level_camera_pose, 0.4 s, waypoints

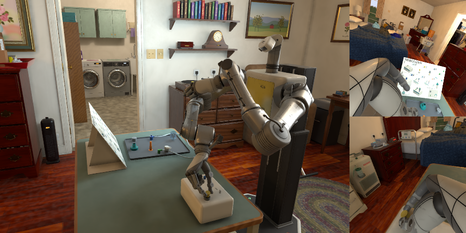R 128 543 784, 38 78 -50, -83 6 -55, 4, tips 16 35 134, 17 64 136, 7 47 70, -11 45 61. L 80 263 1180, -41 59 69, 86 1 51, 23, tips 14 -24 134, 17 -78 136, 7 -47 81, -11 -43 71. Base. Camera 658, 1 31 95, 100 -2 0
R532636446538578450417506445004t500500500i500500500m500500500r500500500 L520566545459559569586501551023t500500500i500500500m500500500r500500500 B500500500

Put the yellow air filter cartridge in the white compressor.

R531635447548558435417506444000t502514496i502487495m500501497r500501499 Lt500501500
